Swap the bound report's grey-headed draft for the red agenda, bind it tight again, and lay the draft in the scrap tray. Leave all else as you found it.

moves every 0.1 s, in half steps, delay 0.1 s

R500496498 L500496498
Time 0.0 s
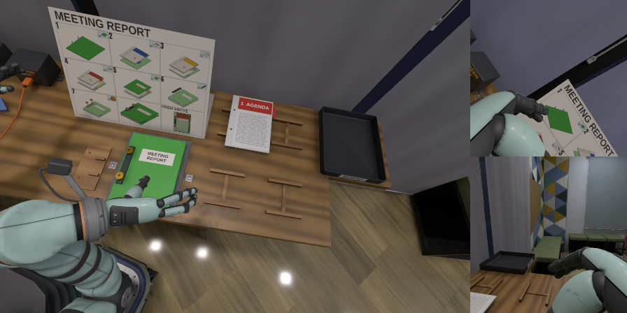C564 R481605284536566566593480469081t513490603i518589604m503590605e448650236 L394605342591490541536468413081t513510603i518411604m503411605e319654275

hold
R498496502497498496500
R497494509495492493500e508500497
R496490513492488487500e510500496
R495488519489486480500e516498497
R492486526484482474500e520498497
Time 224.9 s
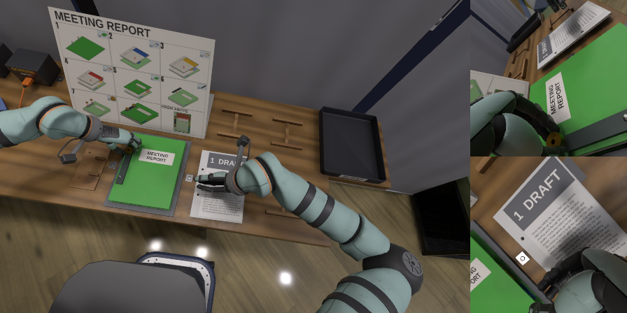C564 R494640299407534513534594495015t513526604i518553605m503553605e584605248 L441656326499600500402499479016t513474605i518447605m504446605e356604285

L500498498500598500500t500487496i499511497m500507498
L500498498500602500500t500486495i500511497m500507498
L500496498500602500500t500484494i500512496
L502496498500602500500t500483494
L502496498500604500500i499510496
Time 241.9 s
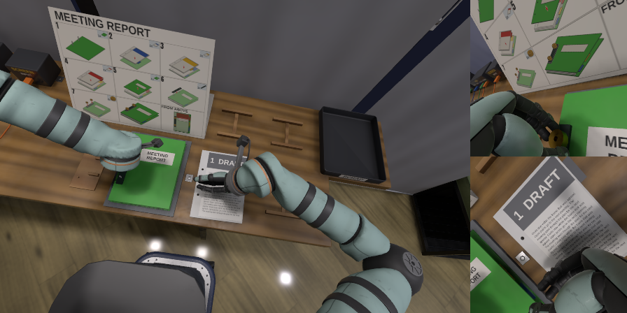C564 R494640299407534513534594495015t513526604i518553605m503553605e584605248 L441657326500600500571500430020t513476604i519443606m503443606e403561304

L500498498500394500500i499498499
L498496498500394500500
L498496498500394500500
L498498498500394502500
L498498498500394500500m500500499
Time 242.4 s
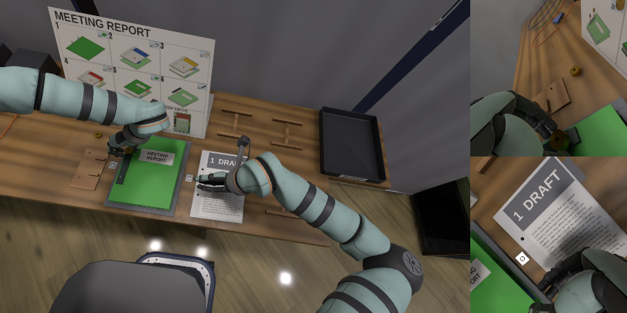C564 R495641299407534513533594495015t513526604i518553605m503553605e584605248 L441657326500600500593500536026t513480604i518441605m503441606e409574306

L498498498502394500500
L496498499500394500500
L498498498500396500500
L498498498502396500500e436550494
L495498497500394500500
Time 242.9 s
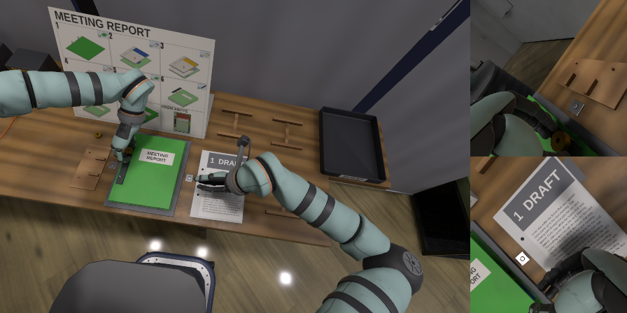C564 R495641299407534513533594495015t513526604i518553605m503553605e584605248 L442657326500600500527500596026t513480604i518441605m503441605e401584306

L496498499500394500500
L498498498502394500500
L497498496502392500500
L497498496502392498500
L500498498502394498500
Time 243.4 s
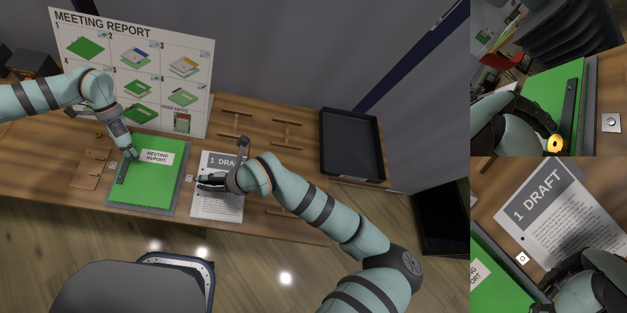C564 R495641299407534513533594495015t513526604i518553605m503553605e584605248 L441657326499600500431499572026t513480604i518441605m503441605e377596300

L500496498502402498500
L502496498502440498500
L502496498502480498500
L502498498
hold
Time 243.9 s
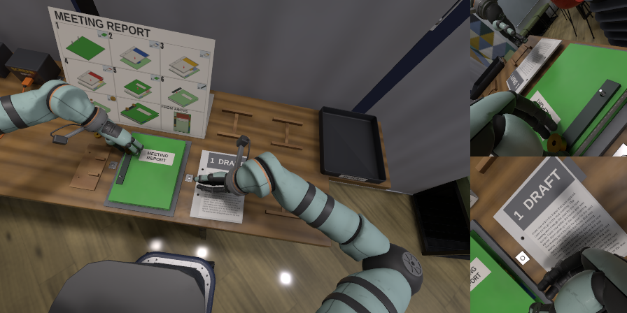C564 R495641299407534513534594495015t513526604i518553605m503553605e584606248 L441657326500600499403500522026t513480604i518441605m503441605e362601291

Lt500498500i500502500m500502500
L500496498502504500500t500496500i500507500m500504500
L500498498i500505500m500504500
L500498498500506500500t500496500i500504500m500504500
L500498498500506500500t500501500i500504500m500504500
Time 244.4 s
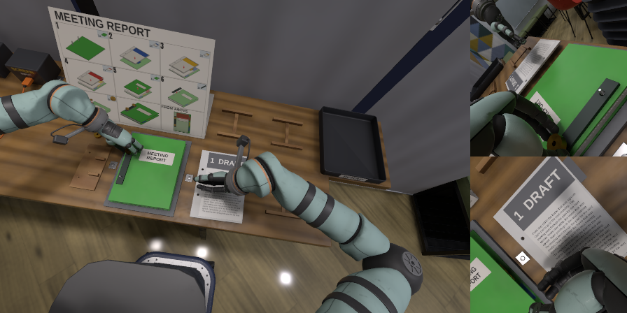C564 R494640299407534513534594495015t513526604i518553605m503553605e584605248 L441657326500600500403500526018t513477604i517446605m503445605e362601291

L500498498500504500500m500504500
L500496498500510502500t500498500i500501500m500499500
L500498498502544502500t501493499i500502499m500500499
L500498498500580500500t501492498
L500496500500596500500t500493498i500503498
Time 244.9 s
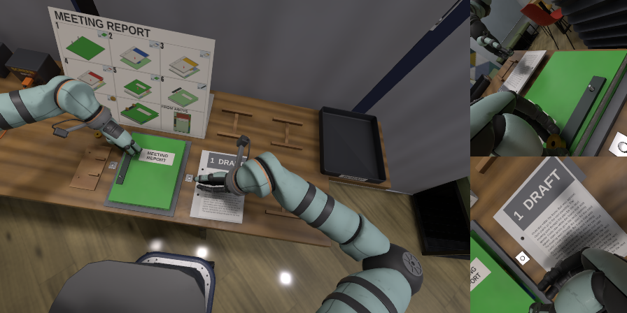C564 R494640299407534513534594495015t513526604i518553605m503553605e584605248 L441657326499600501413499549016t514476604i518448605m503447605e365600293

L502496500500598500500t499492498i500505499m500502500
L504496497500598502500t499491497i500506498
L501496496500598502500t499490497i500507498m500503499
L501496496500598502500t499488497
L503496495500598502500t499486496i499507498m500503499
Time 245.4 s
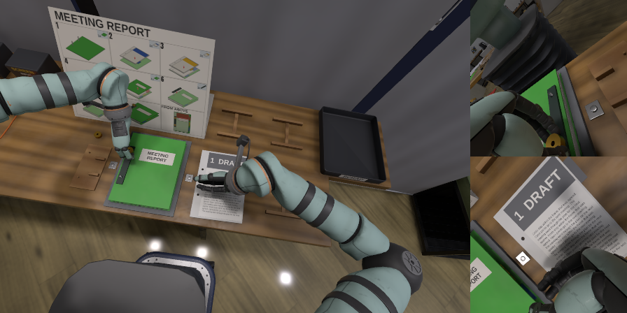C564 R494641299407534513534594495015t513526604i518553605m503553605e584605248 L440657326500600500496500600014t514475604i518449605m503448604e391589305

L503494495500600502500
L503494495500600500500t498486495i499507497
L503496493500598500500t497486495
L501496494500598502500i500508497
L501496494500600502500t496487496
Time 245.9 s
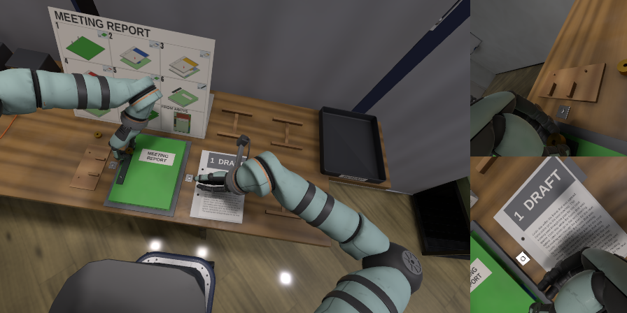C564 R494641299407534513534594495015t513526604i518553605m503553605e584605248 L441657327500600500572500569013t516475604i518449604m503449604e404580307

L501496492500600502500
L501494492500598500500
L499496492500592500500
L499496492500558500500t495487496
hold
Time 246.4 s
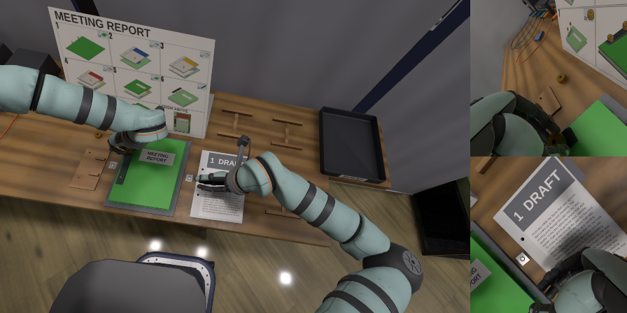C564 R495641299407534513533594495015t513526604i518553605m503553605e584605248 L441657327500600500599500487013t516474604i518448605m503448604e409569306

hold
L499496492500498500500t495491497i499507498
Lt498497499i500502499m500501499
L497496492500496500500t500501500i500499500m500499500
L497496492500488500500t500501500i500499500m500499500e494512501
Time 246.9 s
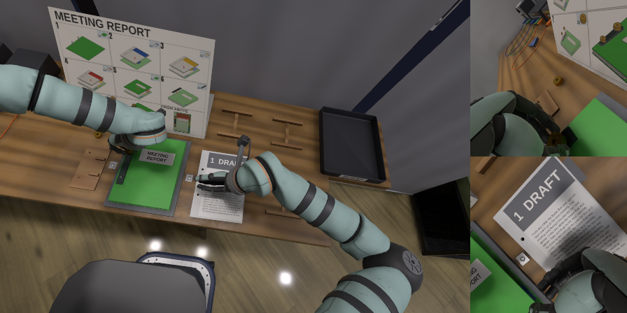C564 R495641299407534513533594495015t513526604i518553605m503553605e584605248 L441657327499600500599501487015t516475604i519447605m503448604e409569306

L499498494500456498500t499501500i500498500m500498500
L497500496500420498500t499502500i500498500m500497500
L498500498500406500500t499503500i500497500m500496500
L498498498500410500500
L498496498500444500500m500498500
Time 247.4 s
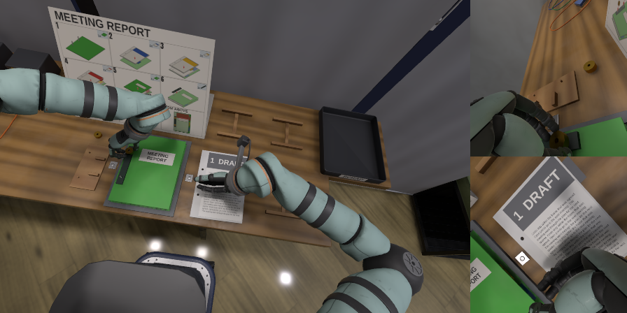C564 R495641299407534513533594495015t513526604i518553605m503553605e584605248 L441657326500600500585500553023t516479604i519443605m503444604e408577306

Lt498501500m500498501
Li499499500
hold
Lt499501500
Lt499501500
hold
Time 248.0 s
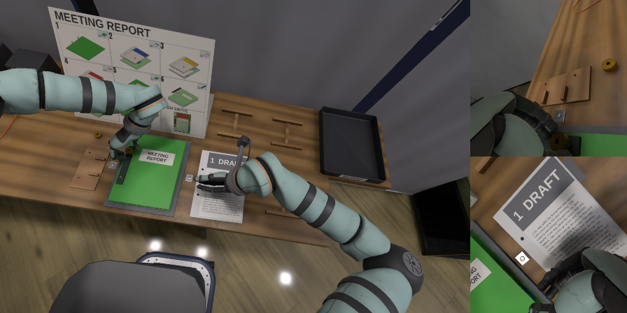C564 R495641299407534513533594495015t513526604i518553605m503553605e584605248 L441657326500600500580500559025t514480604i518442605m503442605e407578306

L496498499t499500500
hold
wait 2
Lt500495500i500504500m501505500
L498498500
L498498500502502498500i500505500m500505500
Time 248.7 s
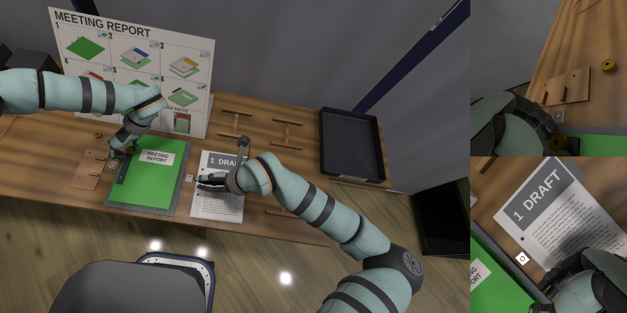C564 R495641299407534513533594495015t513526604i518553605m503553605e584605248 L441657327500600500581500559020t513478604i518444605m504445605e407578306

L498498498502504498500t500501500i500505500m500505500
L498496498500506500500t500499500i500501500m500501500
L498496498500512500500t501491498i500504499m500502499
L498498498500542500500t502483495i499508497m500503498
L498498498500576500500t502481494i499510496m500505497
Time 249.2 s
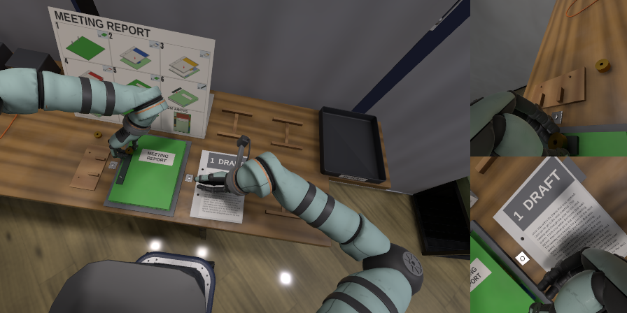C564 R495641299407534513533594495015t513526604i518553605m503553605e584605248 L441657327501600500586499551016t513476604i518447605m504449605e407577306

L498496498502592500500i499511496
L498496498502588500500t500482494i500513495m500505498
L497496496500554500500t498483495
L497496496500518500500t497483494
L498496498t496482493i499514495
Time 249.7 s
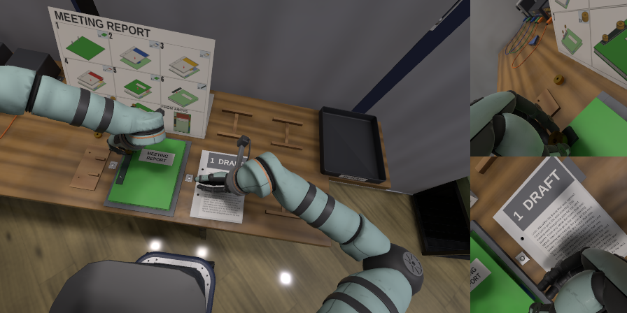C564 R495641299407534513533594495015t513526604i518553605m503553605e584605248 L441657327501600500599500487013t516474604i518447605m503450604e408569306

L498496498500500500500t496479492i499515495m501505498
Lt497483494i499512496m501504498
Lt499495499i500504499m500502500
L498496498500498500500t501501500i501500500m500499500
L498496498500494500500t500501500i500499500
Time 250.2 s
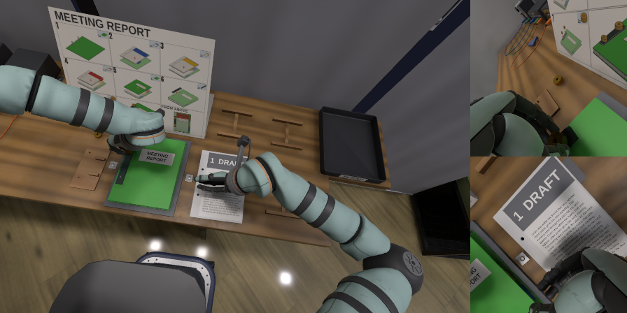C564 R495641299407534513533594495015t513526604i518553605m503553605e584605248 L441657327500600500599500487014t516475604i518447605m503450605e408569306

L498494498500494500500t500502500i500498500m500498500
L498492498500494500500t500502500i500498500m500497500
L498488498500494500500t499505500i500494500m500492500
L498480498500496500500t498506500m500491500e496500501
L498470498t497505500
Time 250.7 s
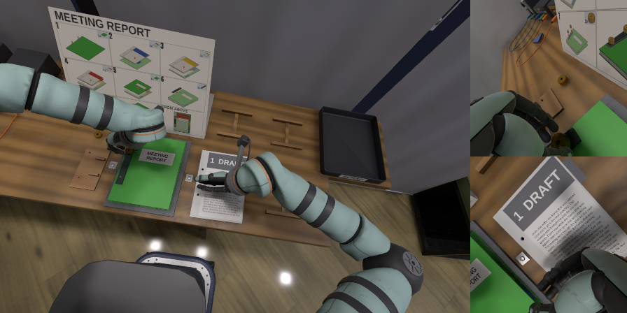C564 R495641299407534513533594495015t513526604i518553605m503553605e584605248 L441654327500600500600500492026t516480605i518441605m503442605e408568306

L498472498500498500500
L497478496t498501500i500499500
Lm501499500
L500494498
hold
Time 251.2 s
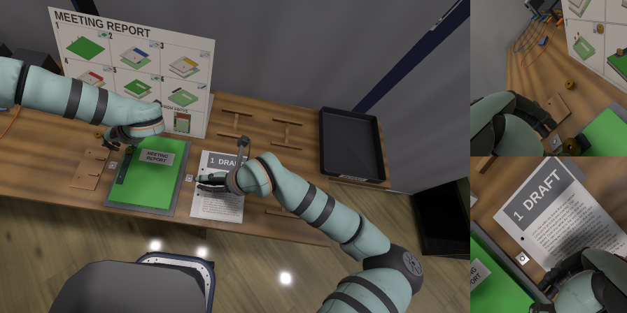C564 R495641299407534513533594495015t513526604i518553605m503553605e584605248 L441650326500600500600500493032t513483605i518439605m503439605e407565305

hold
L494498501500488500500t500501500i500499500m500499500
L488498504500472500500
L481498507500448500500
L473498510500428498500
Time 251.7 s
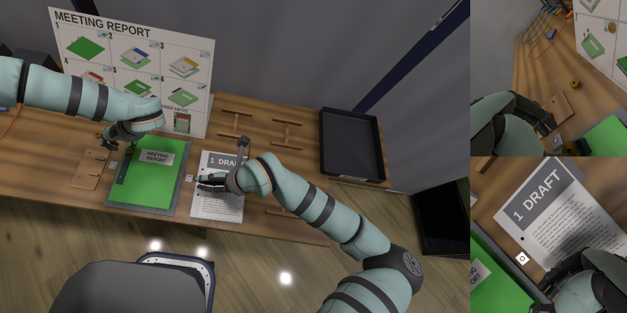C564 R495641299407534513533594495015t513526604i518553605m503553605e584605248 L439650327500600500600500509033t513483605i518438605m504438605e407566305

L470498515500416498500
L468498515500412500500
L470498513500410500500
L468498515500408500500
L468498515500410500500
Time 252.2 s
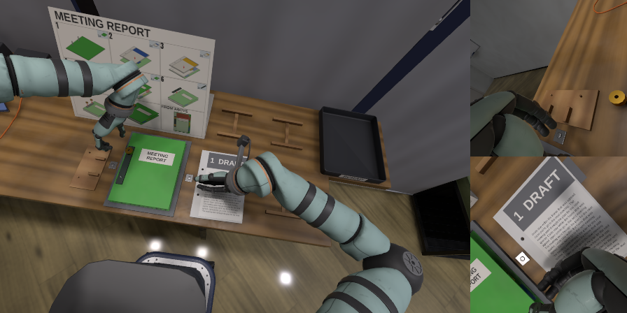C564 R495641299407534513533594495015t513526604i518553605m503553605e584605248 L432650332500600500560500580033t513484605i518438605m504437605e400574306

L468500513500410500500
L470500513500410500500
L470498515500410500500
L468500513500410500500
L470504513502408500500
